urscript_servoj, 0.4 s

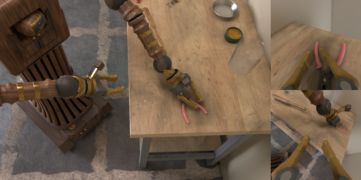R joints 111 21 63 91 134 20 -29, 548 67 116, 26 76 -59, 95 -31 1, 38. L joints 104 6 11 51 36 11 133, 796 261 18, 87 6 -49, 7 -100 -1, 21. Torso joints 341. Camera 908 -234 954, -31 35 -88, 73 68 1
servoj([1.9446, 0.3703, 1.0987, 1.5837, 2.3348, 0.3451, -0.5127]) # right
rq_move(158) # right
servoj([1.8187, 0.1077, 0.2005, 0.8911, 0.6334, 0.1975, 2.3210]) # left
rq_move(202) # left
set_torso([0.341])

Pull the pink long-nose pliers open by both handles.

servoj([1.9458, 0.3711, 1.0977, 1.5855, 2.3345, 0.3440, -0.5120]) # right
servoj([1.9589, 0.1100, 0.1680, 1.0329, 0.6790, 0.2041, 2.3088]) # left
rq_move(157) # left
